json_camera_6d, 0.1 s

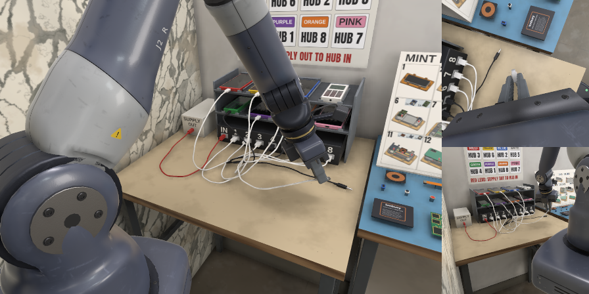R 221 62 655, 48 75 46, 10 48 -87, 11. Base. Camera 471, -7 -87 -49
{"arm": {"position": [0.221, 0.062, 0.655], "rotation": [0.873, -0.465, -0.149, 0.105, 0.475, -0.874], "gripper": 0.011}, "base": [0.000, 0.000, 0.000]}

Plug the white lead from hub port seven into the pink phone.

{"arm": {"position": [0.228, 0.042, 0.672], "rotation": [0.846, -0.533, -0.022, 0.265, 0.454, -0.851], "gripper": 0.000}, "base": [0.000, 0.000, 0.000]}
